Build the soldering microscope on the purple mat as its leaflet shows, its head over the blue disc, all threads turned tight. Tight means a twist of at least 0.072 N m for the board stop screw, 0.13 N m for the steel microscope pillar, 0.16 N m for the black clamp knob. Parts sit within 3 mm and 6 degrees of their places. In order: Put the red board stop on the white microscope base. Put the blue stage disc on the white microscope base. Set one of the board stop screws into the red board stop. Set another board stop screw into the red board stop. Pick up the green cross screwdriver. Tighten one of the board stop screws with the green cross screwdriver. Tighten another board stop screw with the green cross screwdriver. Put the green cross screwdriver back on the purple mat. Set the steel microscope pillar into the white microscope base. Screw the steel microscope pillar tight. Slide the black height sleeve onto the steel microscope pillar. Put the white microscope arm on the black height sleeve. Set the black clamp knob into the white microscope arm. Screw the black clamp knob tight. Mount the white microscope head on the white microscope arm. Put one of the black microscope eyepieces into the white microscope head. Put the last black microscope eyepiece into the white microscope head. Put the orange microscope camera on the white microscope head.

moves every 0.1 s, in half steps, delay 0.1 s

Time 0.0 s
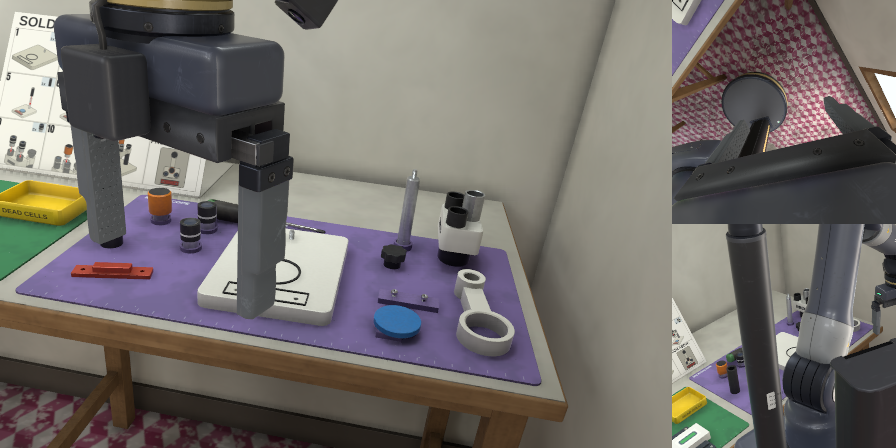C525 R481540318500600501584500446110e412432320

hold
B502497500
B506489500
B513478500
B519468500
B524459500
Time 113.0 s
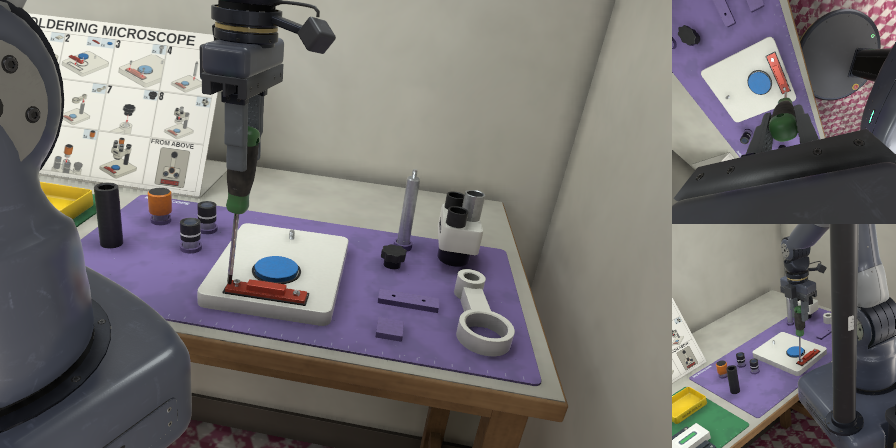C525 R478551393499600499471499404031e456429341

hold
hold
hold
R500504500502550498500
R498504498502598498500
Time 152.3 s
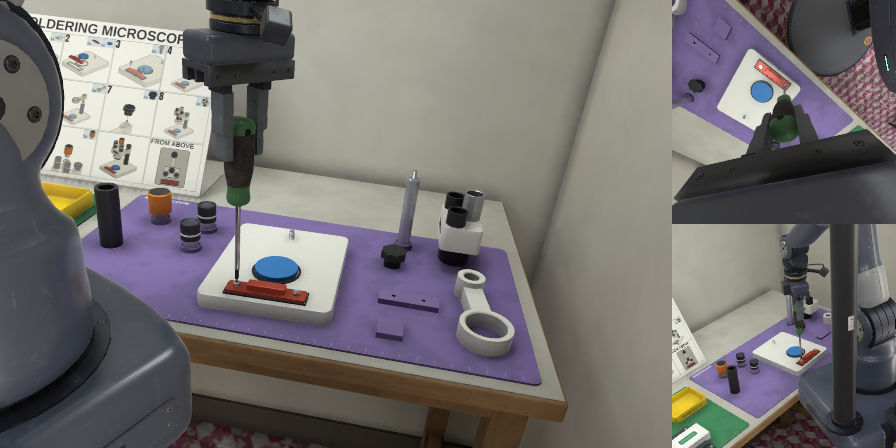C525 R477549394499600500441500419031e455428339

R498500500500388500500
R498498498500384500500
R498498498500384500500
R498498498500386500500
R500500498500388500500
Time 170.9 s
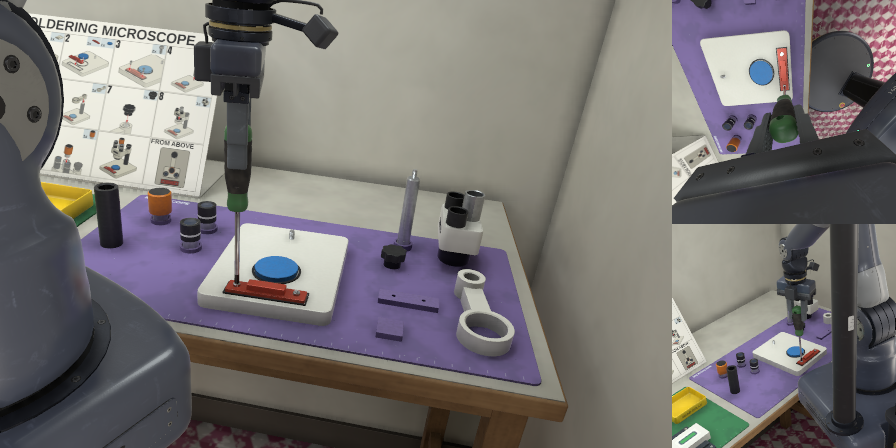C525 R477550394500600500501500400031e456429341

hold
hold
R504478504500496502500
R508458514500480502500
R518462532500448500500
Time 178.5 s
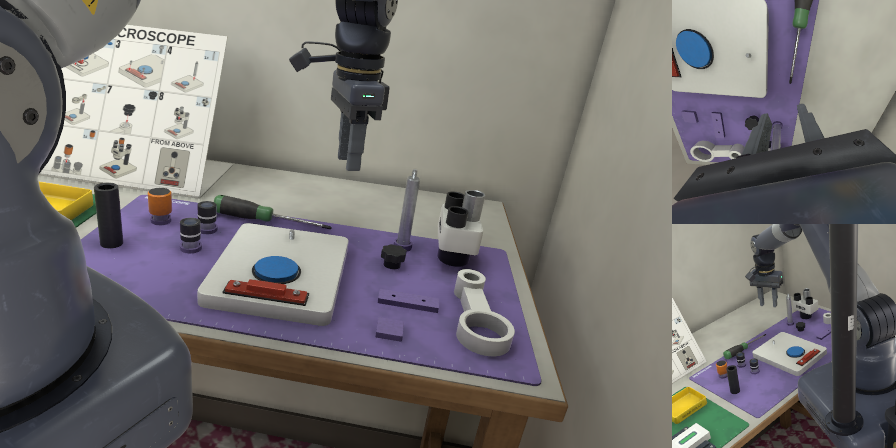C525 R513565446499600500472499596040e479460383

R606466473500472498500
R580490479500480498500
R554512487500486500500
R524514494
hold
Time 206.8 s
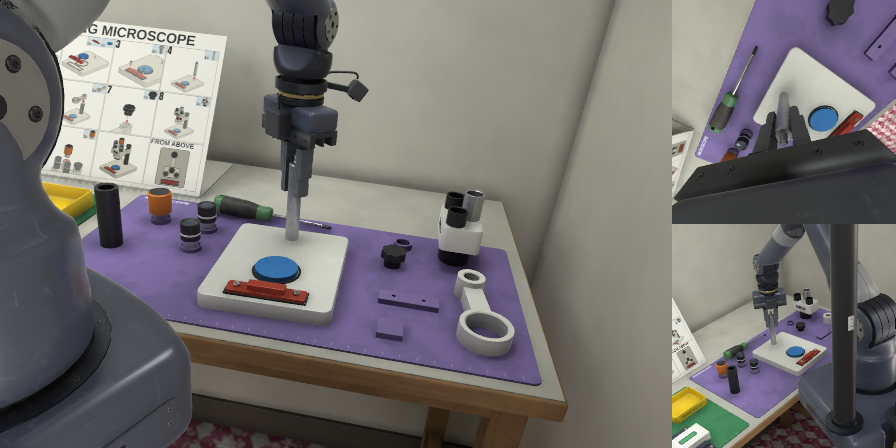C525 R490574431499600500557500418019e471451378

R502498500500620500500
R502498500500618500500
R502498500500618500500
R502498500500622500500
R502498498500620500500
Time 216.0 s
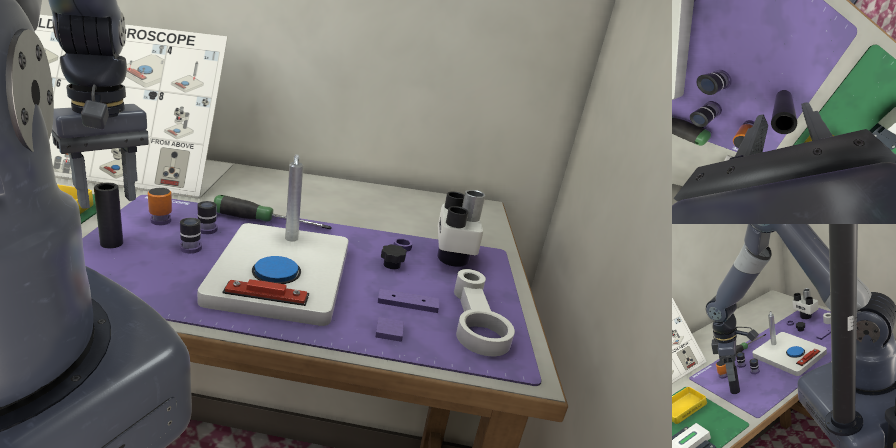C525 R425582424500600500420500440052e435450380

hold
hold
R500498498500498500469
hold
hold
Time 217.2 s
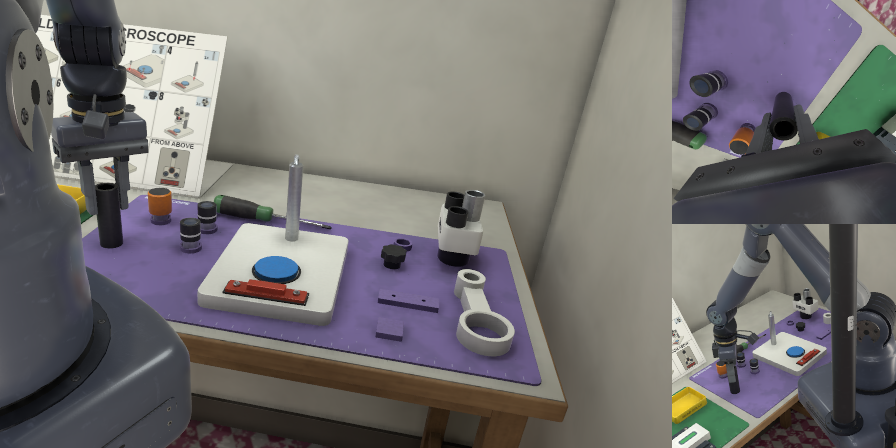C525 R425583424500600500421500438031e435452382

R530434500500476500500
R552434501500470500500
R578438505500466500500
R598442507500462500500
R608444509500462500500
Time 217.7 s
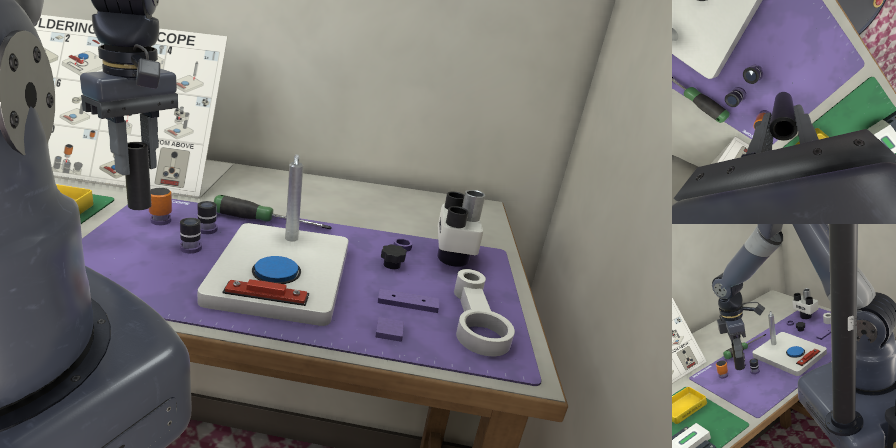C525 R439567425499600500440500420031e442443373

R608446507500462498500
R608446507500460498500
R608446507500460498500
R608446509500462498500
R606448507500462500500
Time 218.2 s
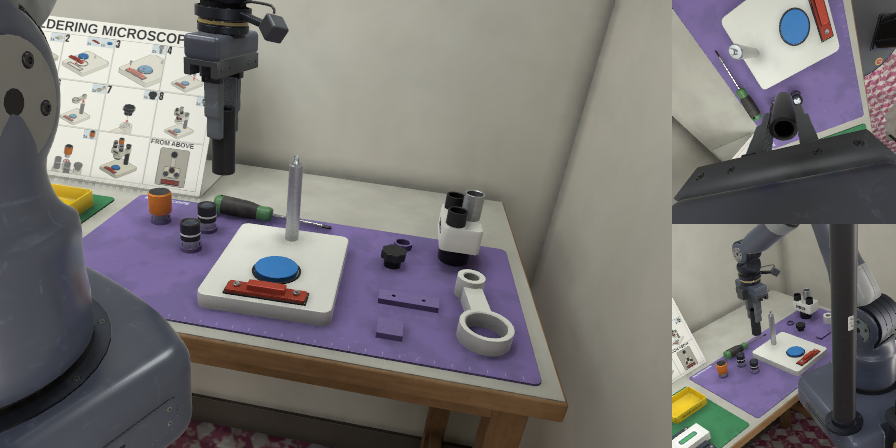C525 R468552428499600500473500404031e455438365

R604448507500462500500
R598456507500464498500
R574484505500474498500
R548508503500482500500
R524510502
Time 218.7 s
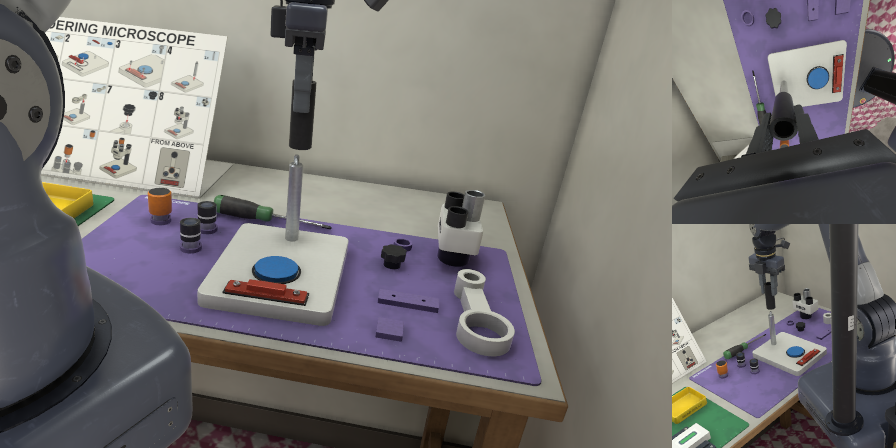C525 R492543431499600500503500400031e465439364

hold
hold
hold
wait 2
R498500496
hold
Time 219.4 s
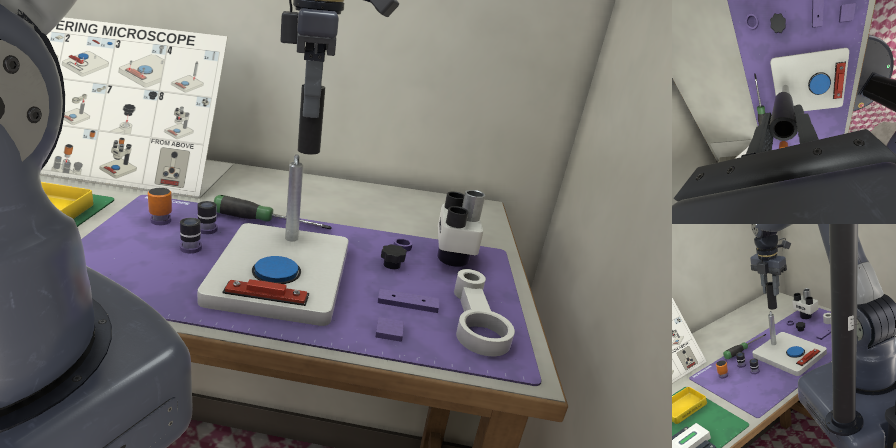C525 R494544431499600500505500400031e467440365

R498498498
hold
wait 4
R486500498
R474504496
R480516496
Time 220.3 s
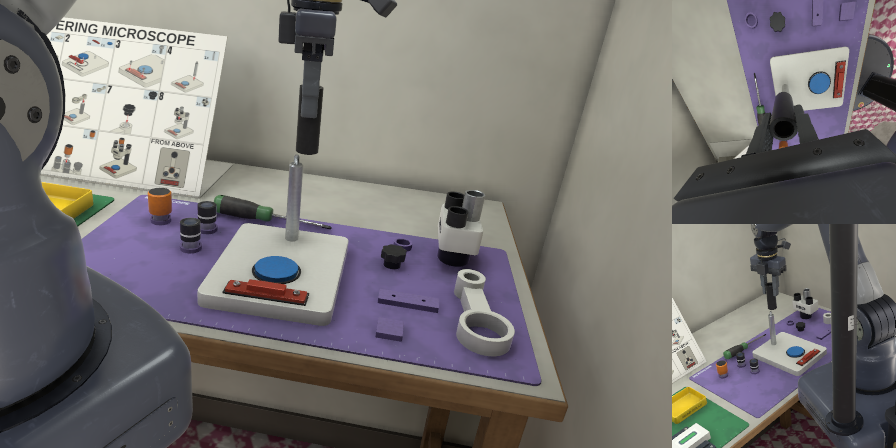C525 R493544431499600500505500400031e466440365

R494528498
R500534498
R500532498
R500546498
R500564500
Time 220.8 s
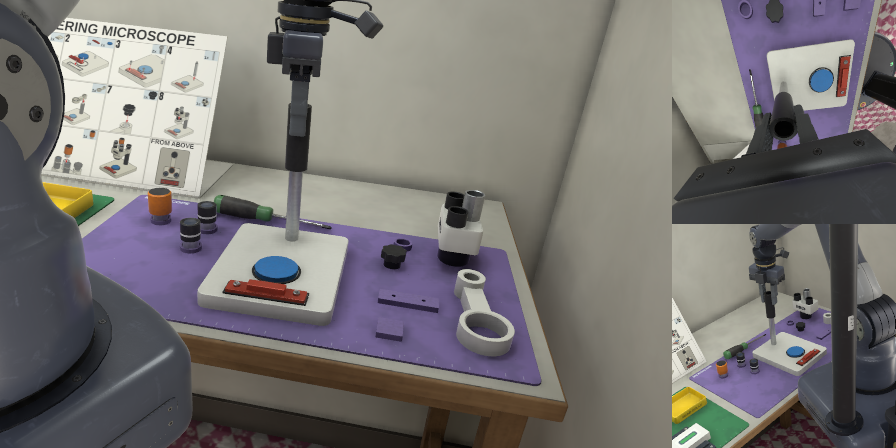C525 R490552431499600500505500400031e466442368

R500578500
R500582498
R500574498
R498562500
R498546500500498500500
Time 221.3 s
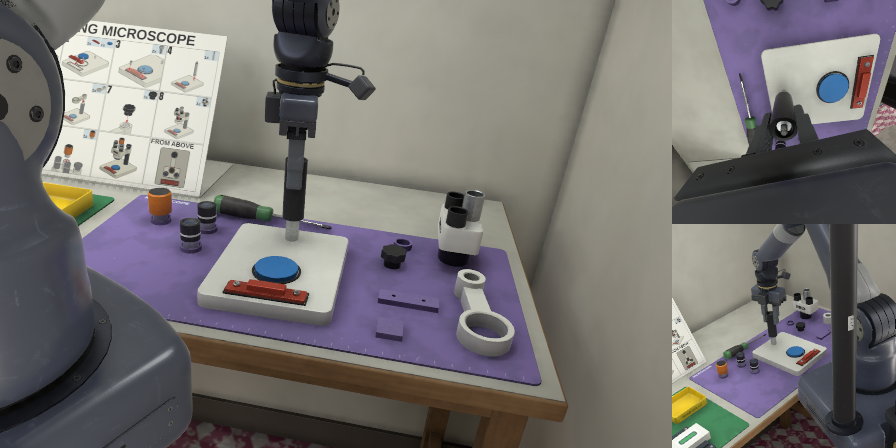C525 R490572431499600500505500400031e470450377

R500528500
R500512500
R500502500
hold
hold
R500502500500500500513
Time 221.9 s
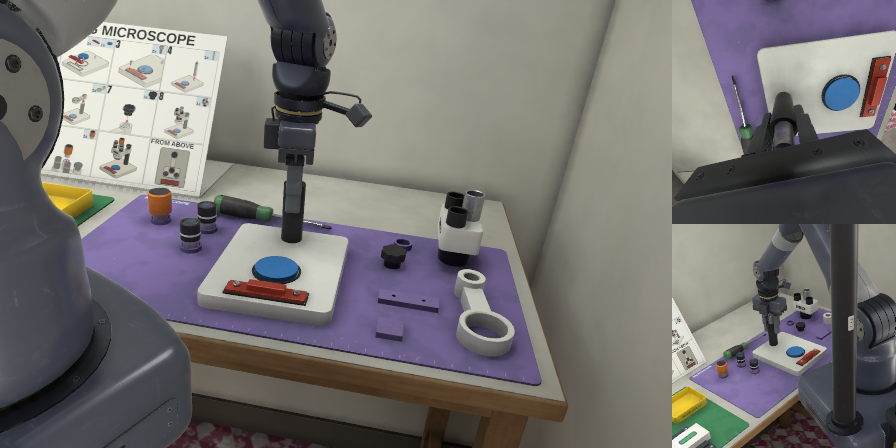C525 R490579431499600500505500400031e472454381

hold
hold
hold
hold
hold
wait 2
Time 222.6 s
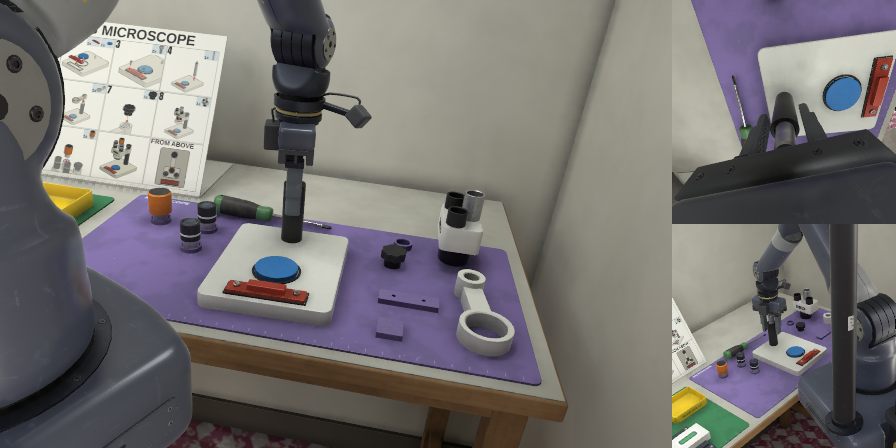C525 R490580431499600500506500400044e472455382

R500468498500488500500
R500438498500476500500
R500418496502470500500
R502414496500466500500
R510414492500460500500
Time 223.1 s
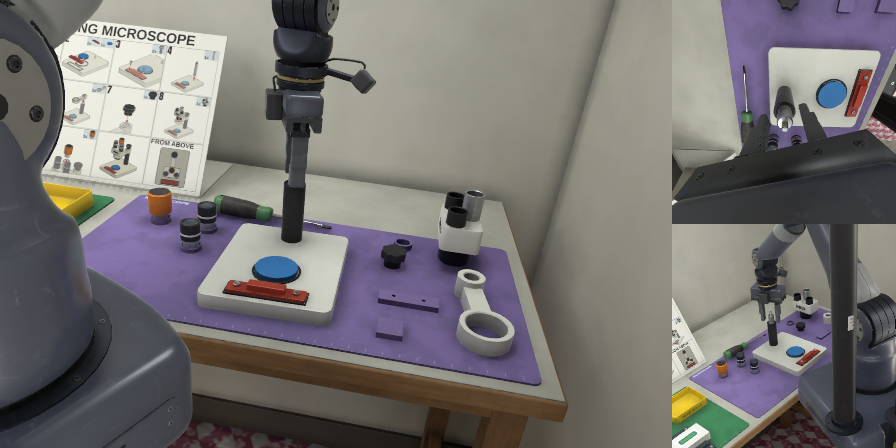C525 R490566431499600500523501403044e470449376

R526426488500452500503
R556472473500448500500
R584520461500448500500
R597550453500448500500
R601558451500448500500
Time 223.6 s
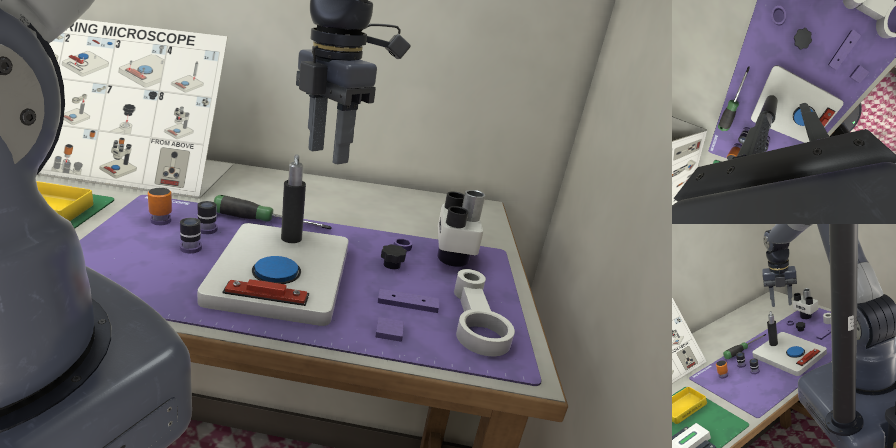C525 R504559425499600500564501423047e473444368

R599560453500450500500
R597560455500450498500
R597560455500450498500
R599560453500450498500
R599558453500450498500
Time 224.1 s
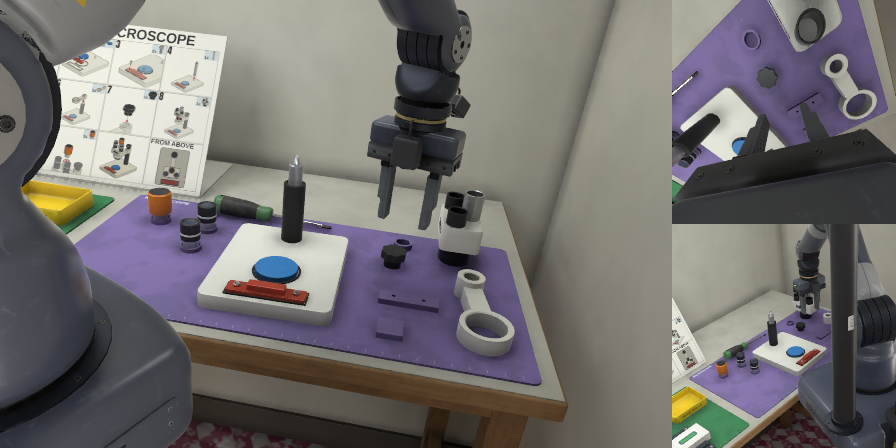C525 R532576413499600500592501461047e491454369

R595556455500452498500
R582548461500458500500
R562538469500468500500
R534520484500482498500
hold
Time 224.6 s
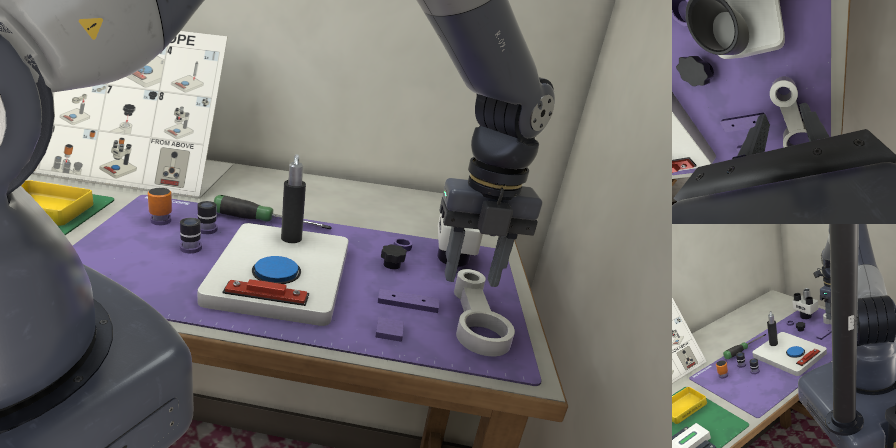C525 R553589403499600500600501497047e508468367

hold
hold
hold
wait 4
R500514498
R502530496
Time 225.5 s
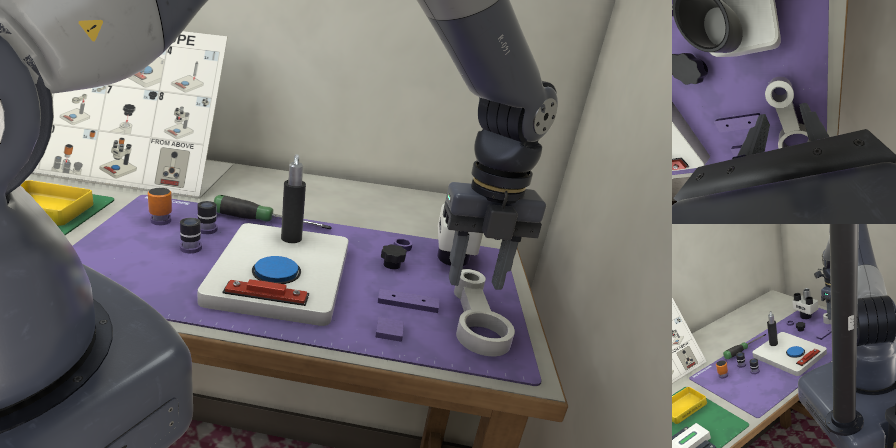C525 R554589403499600500600501498047e508468367

R502534496
R500528498
R500514500
hold
R498498498
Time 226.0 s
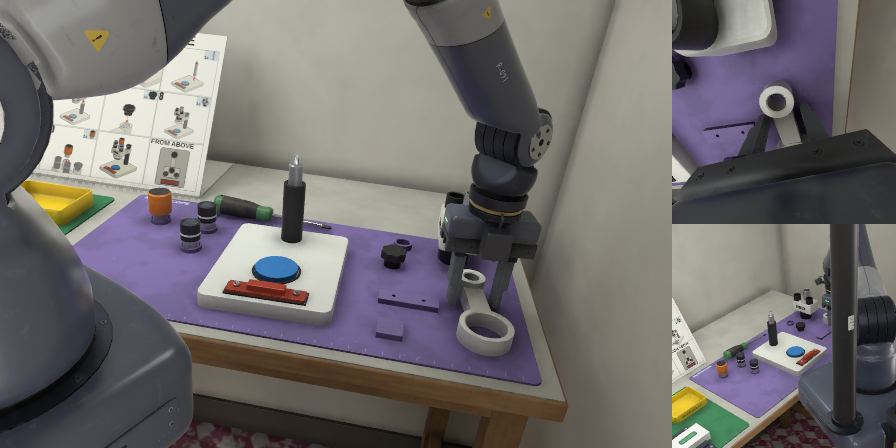C525 R554596403499600500600501498047e511473368

R498500498500500500468
hold
hold
hold
hold
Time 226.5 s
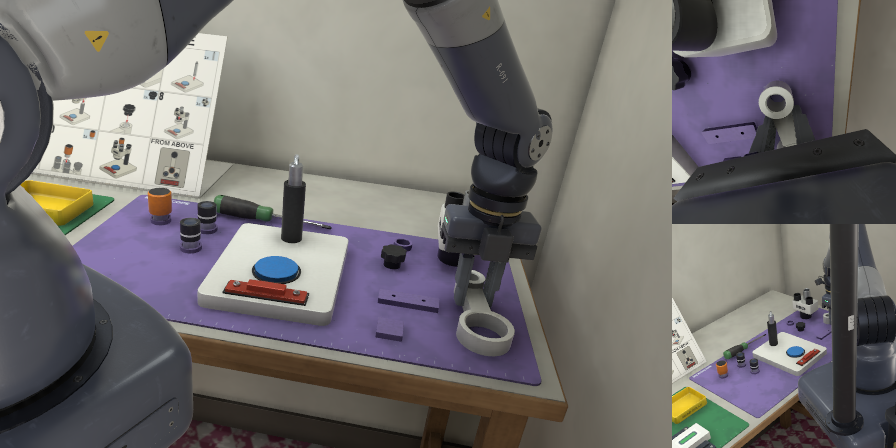C525 R554596403499600500600501498026e511473368

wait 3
R494474500
R486448502
R464436510500502500500
R438438519
R420442525500502500500
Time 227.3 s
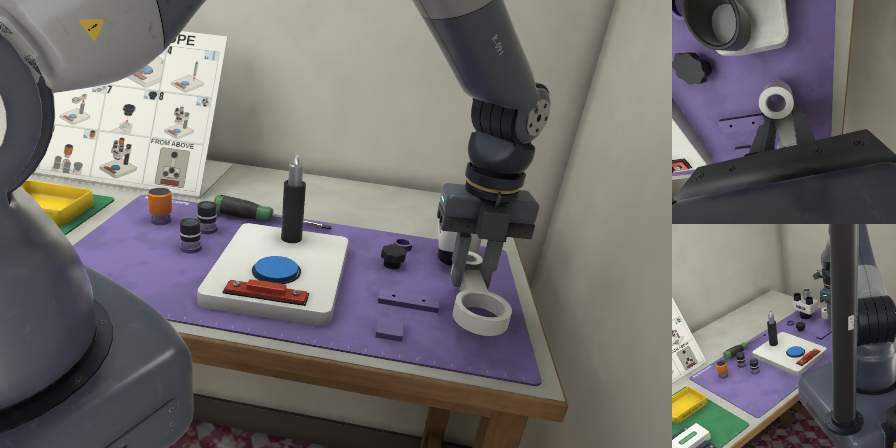C525 R550588404500600500600501497026e506466367

R410442529500504500500
R402442531
R404444531500504502500
R404442531
R404442531500502500500
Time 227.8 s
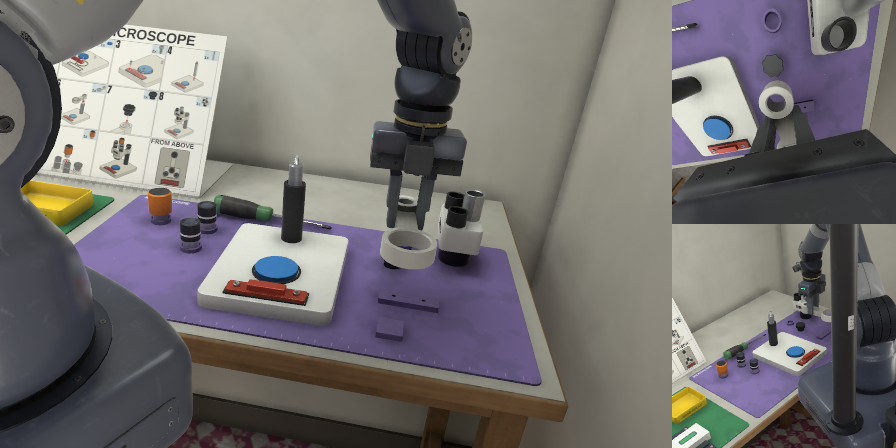C525 R526573412500600500600500494026e489452368

R402442531500504500500
R404444531
R406446529500504502500
R414452527
R434478521
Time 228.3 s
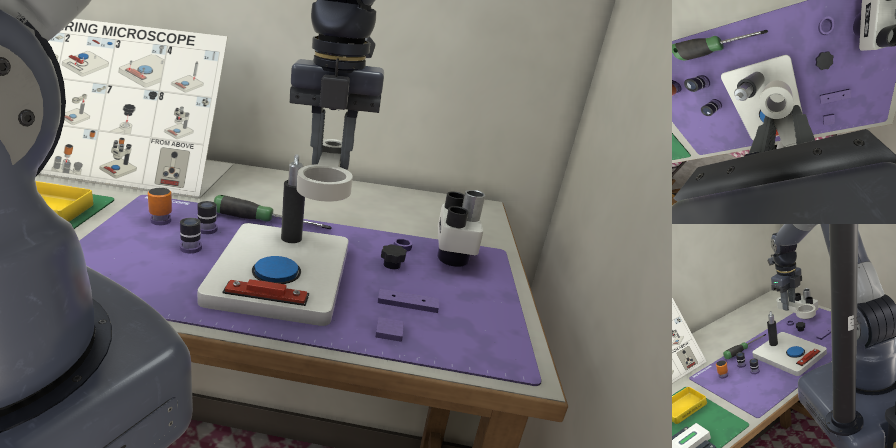C525 R500558420500600500600500491026e471442365

R456504514500502500500
R480512506
hold
hold
hold
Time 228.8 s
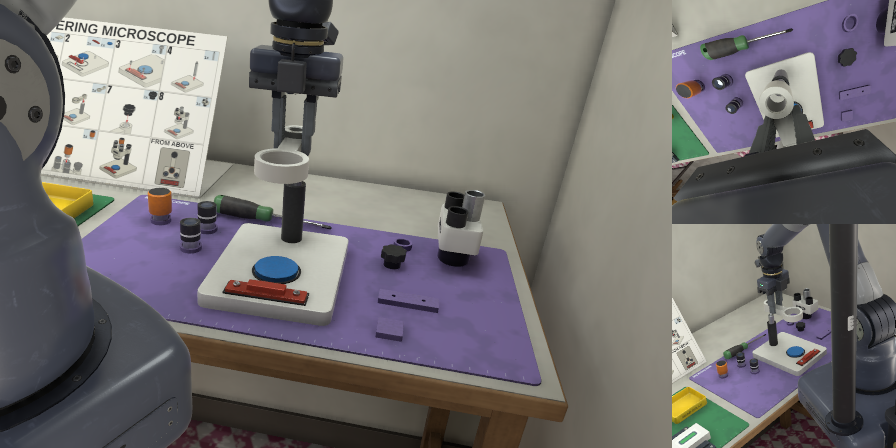C525 R489556424500600500599500490026e466441365

hold
hold
hold
R502496498
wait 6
R500502498
R500506498
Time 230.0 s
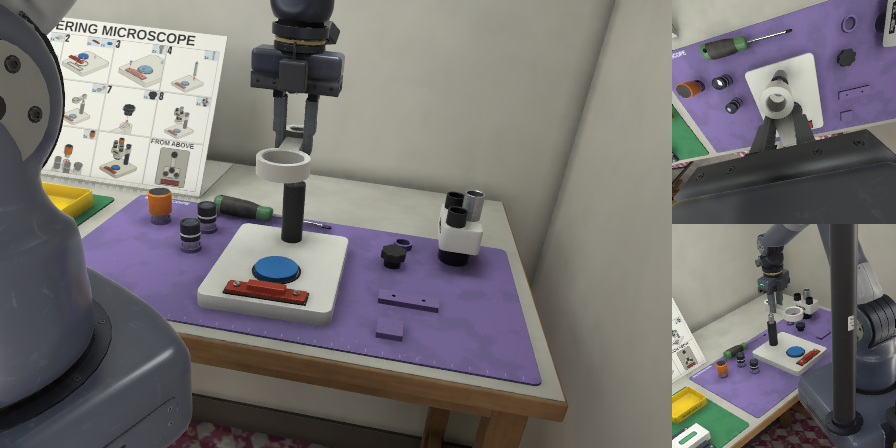C525 R490556424500600500599500490026e466440365

R500516498
R500524498
R500524498
R500520498
R500522498
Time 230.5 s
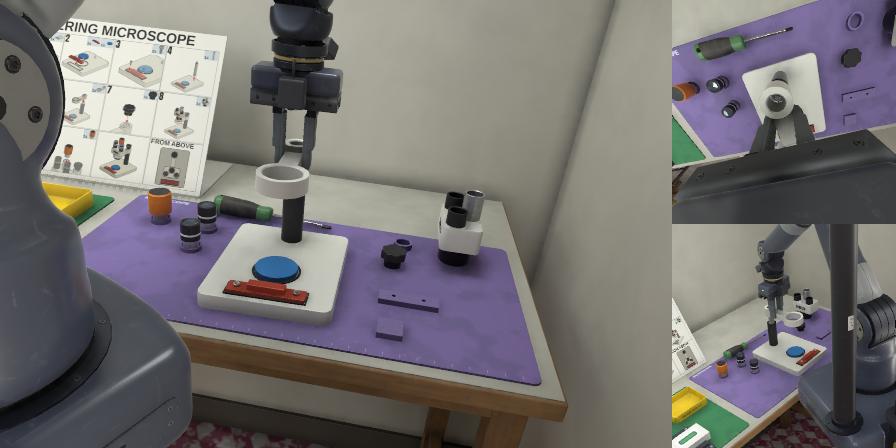C525 R490562424500600500599500490026e468443368

R498526498
R498528498
R500524498
R500514498
R500504498
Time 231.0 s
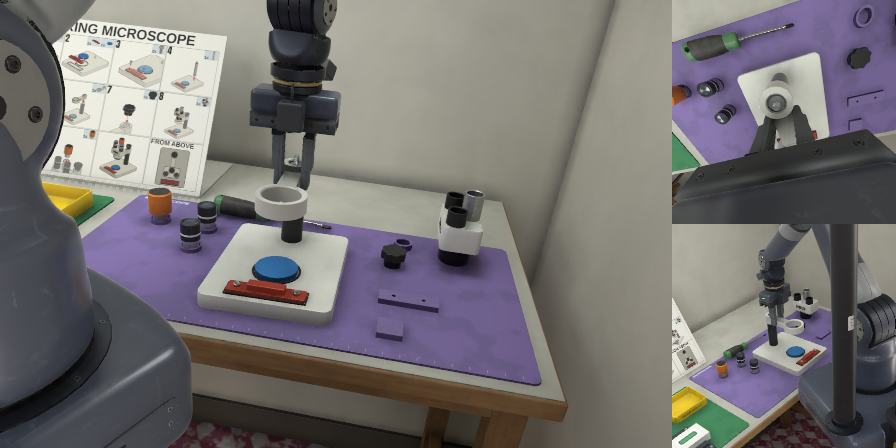C525 R490569424500600500599500490026e469446372

hold
hold
R498500498500498500515
hold
R500500500
hold
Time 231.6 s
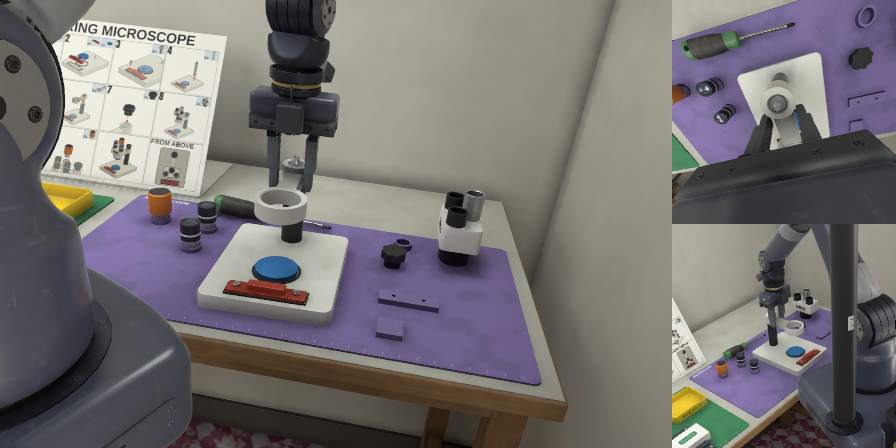C525 R489569424500600500600500491040e469446372

hold
hold
R500470498
R504444498500500500517
R520434498500490500500
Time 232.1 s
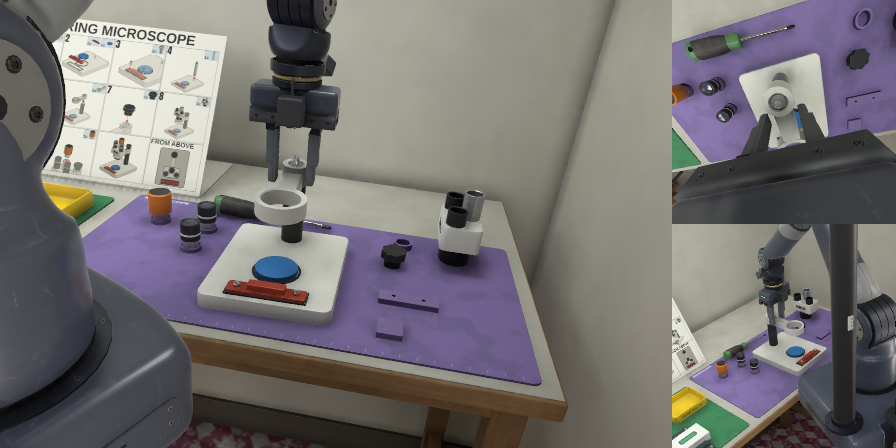C525 R490565424500600500600500491041e469445371

R540444498500478500500
R570482501500462500500
R596526503500448500500
R608550505500442500500
R608554505500442500500
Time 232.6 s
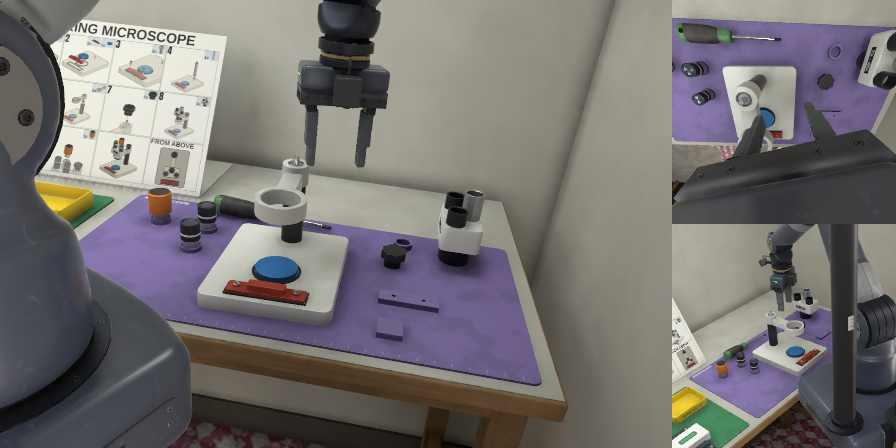C525 R507561425499600500597501523058e474445368

R598560505500446500500
R582564503500454500500
R554570501502470498500
R528576500502484498500
R510570500
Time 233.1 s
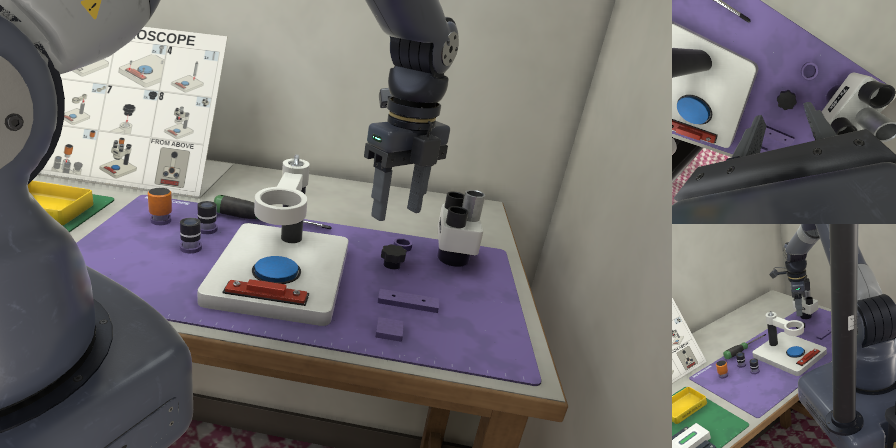C525 R528579426499600500581501559058e491460376

R502558500500498498500
R500530498
R498508498
R498500498
hold
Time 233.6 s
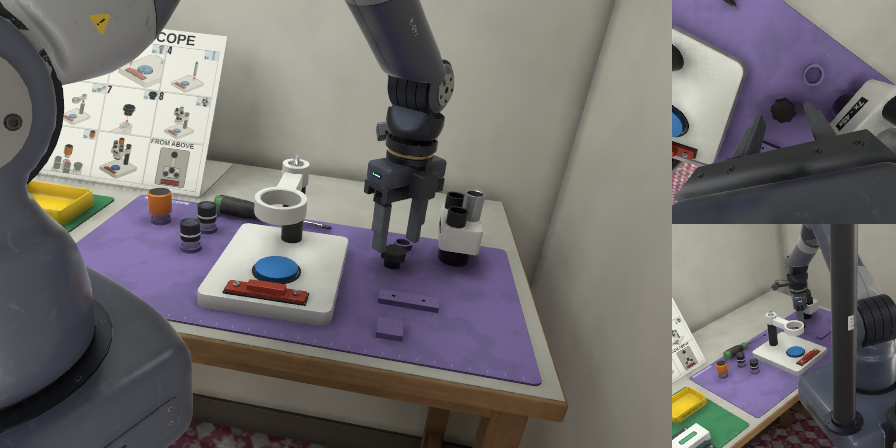C525 R529589426500600500579500561058e495468380

hold
hold
hold
R498498498
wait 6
R500510498
R500520498
R500524498
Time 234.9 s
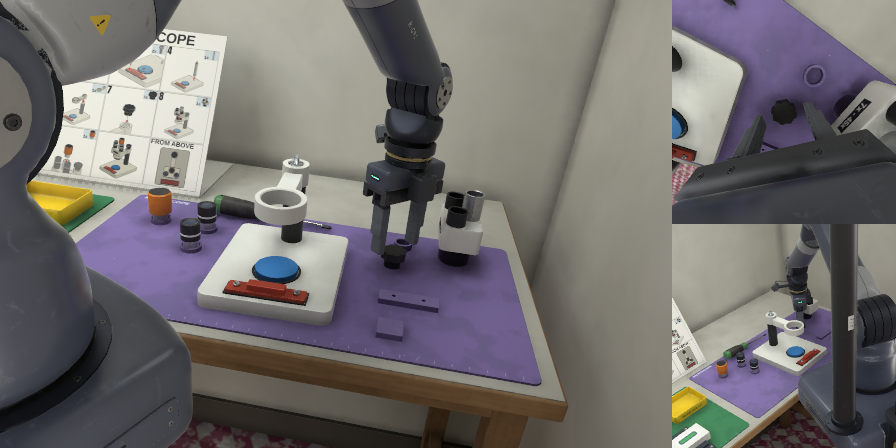C525 R529591426500600500580500561058e495468381

R500520498
hold
R498502498
R500498498500500500467
hold
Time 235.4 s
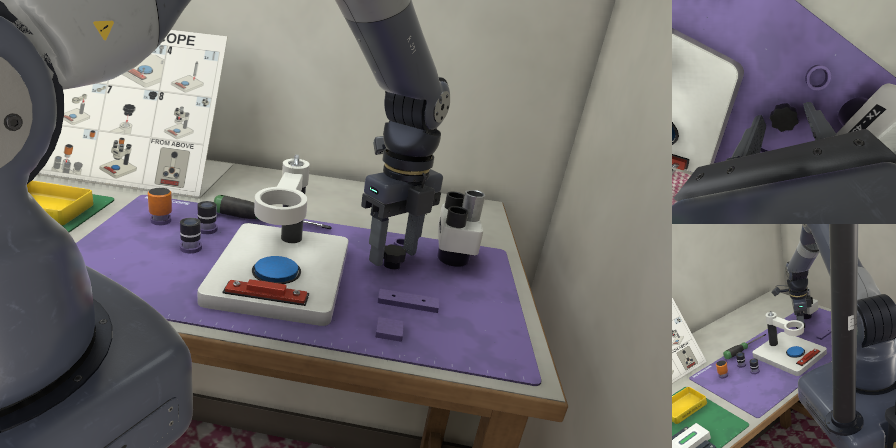C525 R529594426500600500580500561057e496471382

hold
hold
hold
hold
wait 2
R498468500500476500500
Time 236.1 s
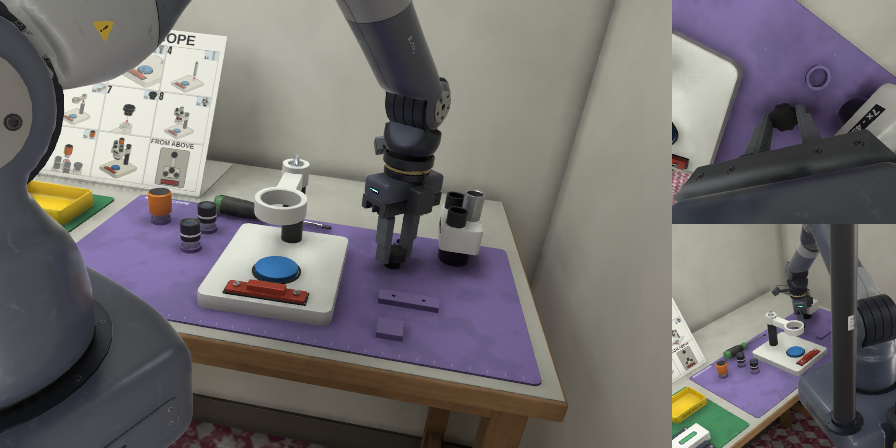C525 R529594426500600500580500561035e496471382

R494438500500452500500
R480422498500434500500
R464420498500422500500
R440416503500408500500
R420420503500402502500
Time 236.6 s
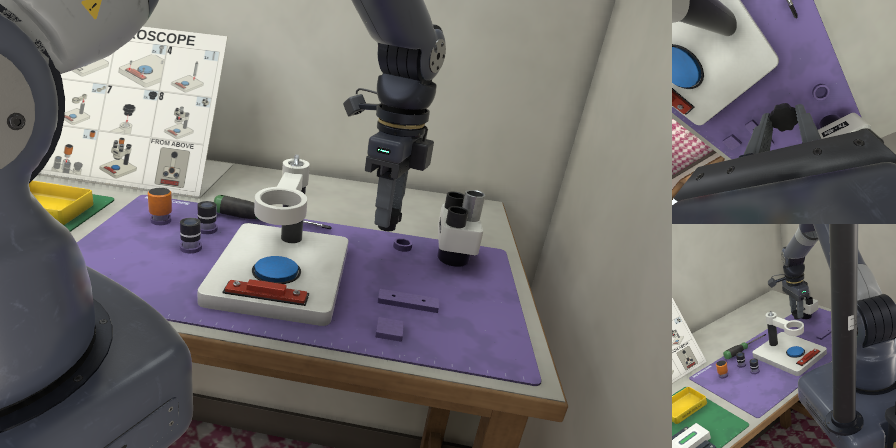C525 R523577427500600500536500593035e490461377

R408424503500398502500
R406426503500398500500
R406426505500398500500
R408432503500400502500
R424462503500418502500
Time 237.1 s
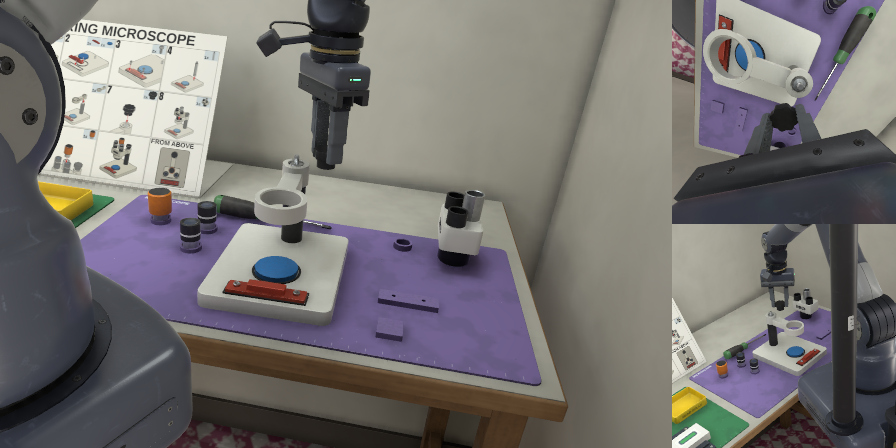C525 R498557428500600500444500583035e472445369

R446490501500440500500
R474502500500470500500
R490500500500490500500
R500500498
hold
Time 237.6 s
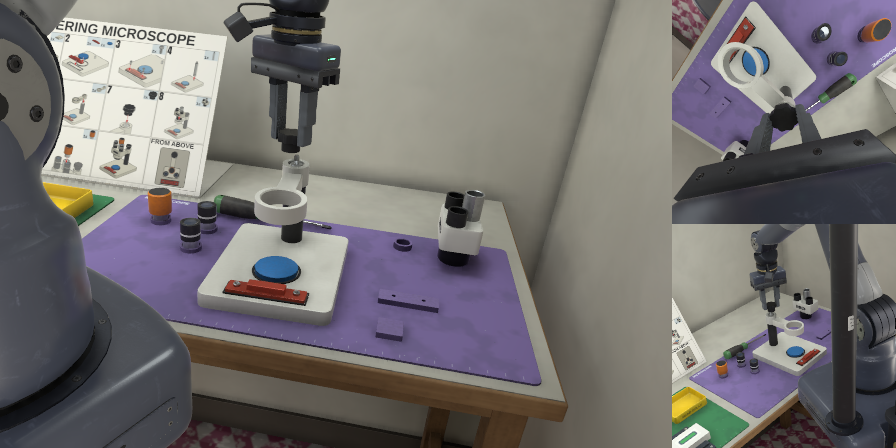C525 R488554428500600500417500556035e466441367

hold
hold
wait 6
R510502510
R516506518
R512512514
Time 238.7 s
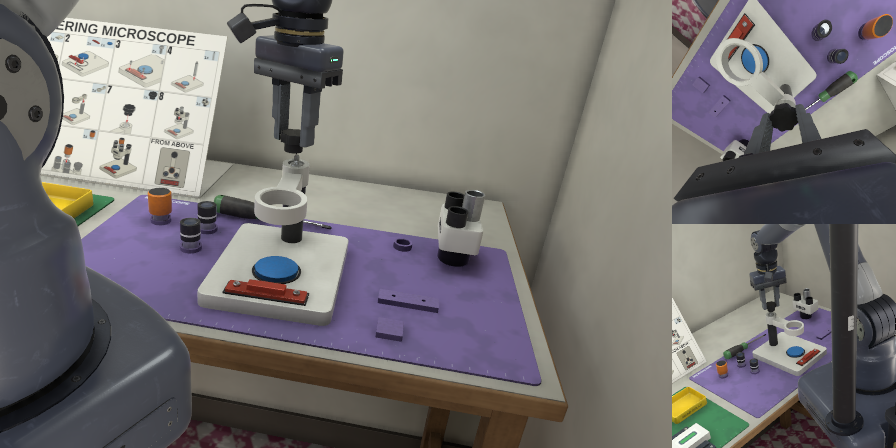C525 R490554430500600500418500557035e466442368

R504514504
R500516498
R500516496
R500518496
hold
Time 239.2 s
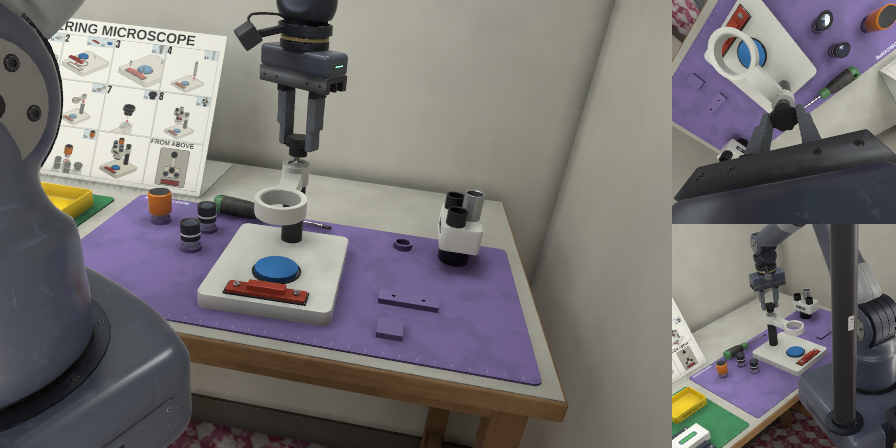C525 R491557431500600501418500557035e467444370

hold
hold
R502502500500548500500
R502500498500598500500
R502500498502620500500
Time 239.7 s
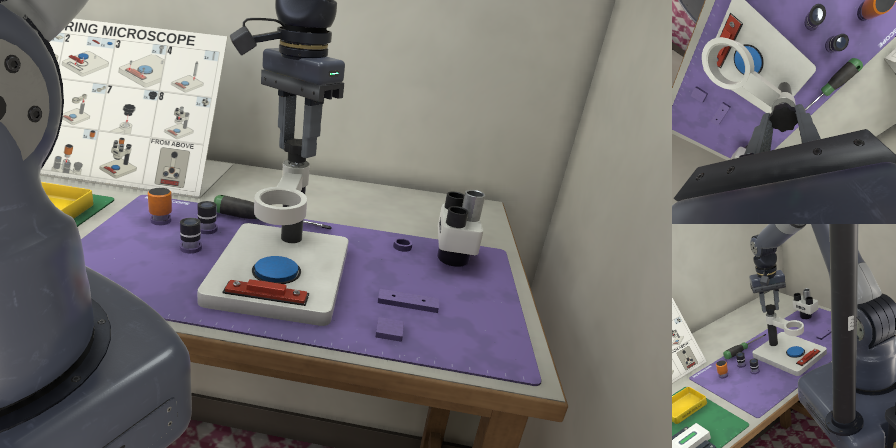C525 R491558431500600500434500575034e468444371

R502500498502620500500
R500500498500622500500
R500500498500620500500
R500500498502620500500
R500500498502622500500
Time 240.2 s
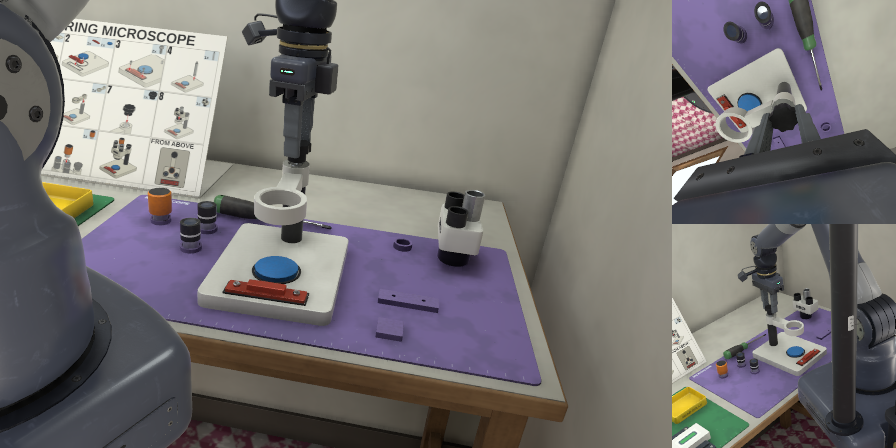C525 R491558431500600500538500592034e468444371

R500500498500620500500
R500500498500620500500
R500500498502622500500
R500500500502618500500
R500500500500620500500
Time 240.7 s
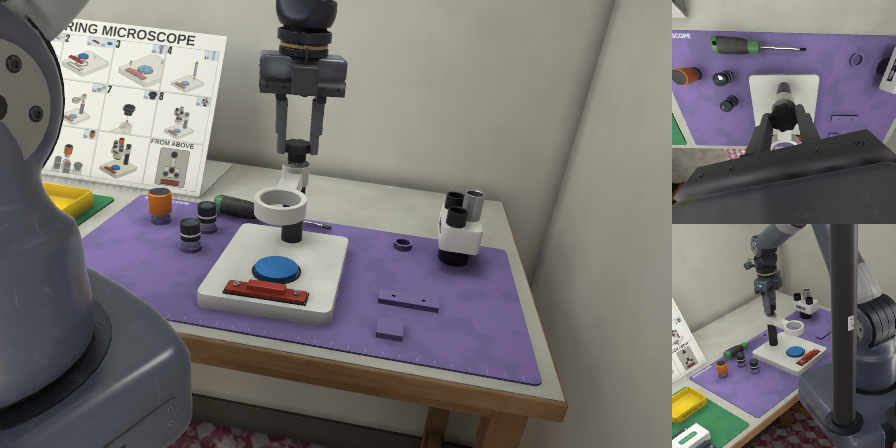C525 R491558431499600500600501505034e468444371

R500500500500620500500
R500500500500618500500
R500500500500620500500
R500500500500618500500
R500500500500618500500
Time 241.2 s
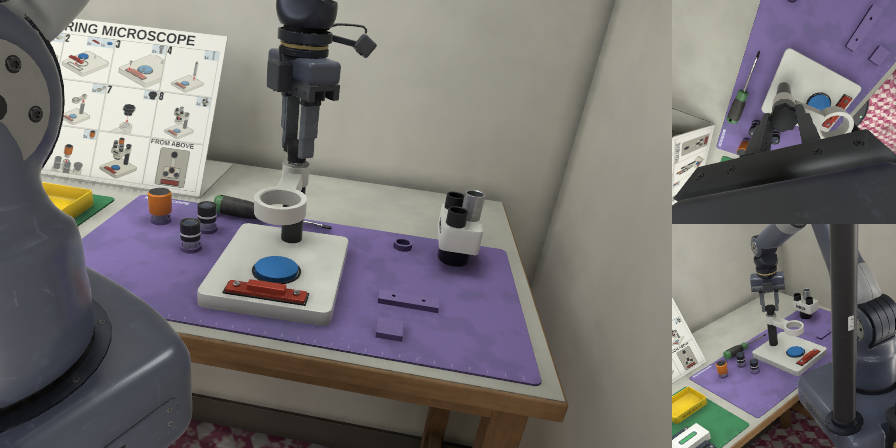C525 R491558431499600500547501412034e468444371

R500500500500618500500
R500500500500620500500
R500500500500618500500
R502500500500618500500
R502500500500620500500
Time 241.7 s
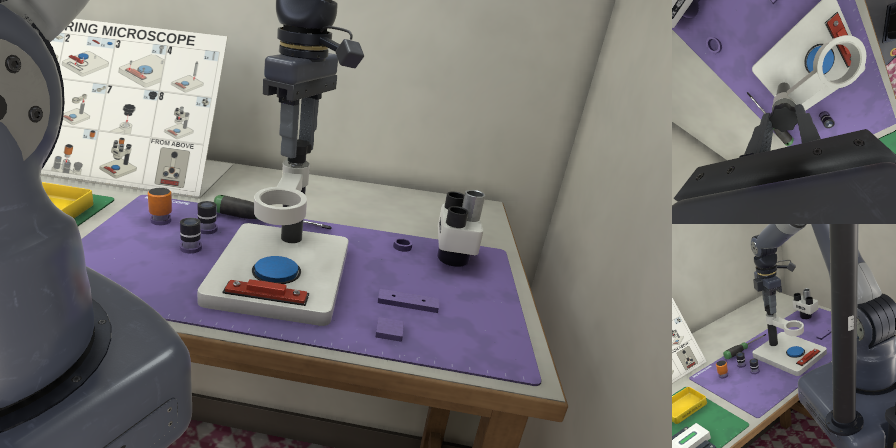C525 R491559431499600500442500418034e468444371

R502500500500620500500
R502500500500620500500
R502500500500612500500
R502500500500568500500
R502500500500524500500
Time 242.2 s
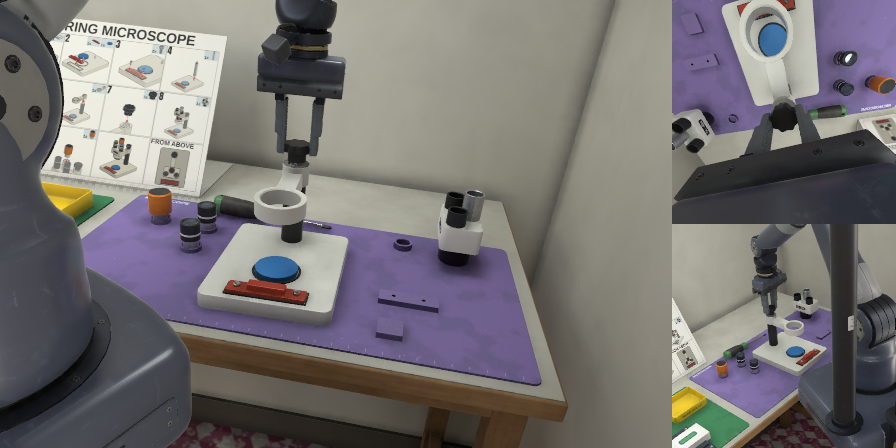C525 R491559431500600500401500510034e468444371

hold
hold
R502500500500500500510
hold
hold
